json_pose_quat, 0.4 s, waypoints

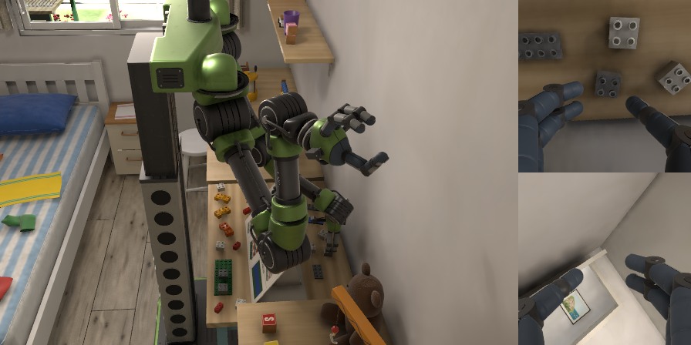R 309 -686 915, 33 -78 53, -49 34 80, 44, tips 0 -31 146, 12 29 146, -12 29 146. L 474 -93 64, 0 -1 -100, 17 98 -1, 44, tips 0 31 145, 12 -30 146, -12 -30 147. Base. Camera 73 -1266 1305, 9 79 -61, 100 -9 2
{"right": {"position": [0.309, -0.686, 0.915], "rotation": [0.818, 0.484, 0.017, 0.311], "gripper": 0.044, "thumb": [0.000, -0.031, 0.146], "index": [0.012, 0.029, 0.146], "middle": [-0.012, 0.029, 0.146]}, "left": {"position": [0.474, -0.093, 0.064], "rotation": [0.002, -0.087, -0.996, 0.003], "gripper": 0.044, "thumb": [0.000, 0.031, 0.145], "index": [0.012, -0.030, 0.146], "middle": [-0.012, -0.030, 0.147]}, "base": [0.000, 0.000, 0.000]}

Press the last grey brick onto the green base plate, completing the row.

{"right": {"thumb": [0.000, -0.030, 0.145], "index": [0.012, 0.030, 0.147], "middle": [-0.012, 0.030, 0.147]}, "left": {"position": [0.472, -0.089, 0.058], "rotation": [0.001, -0.088, -0.996, 0.002], "index": [0.012, -0.031, 0.147]}}
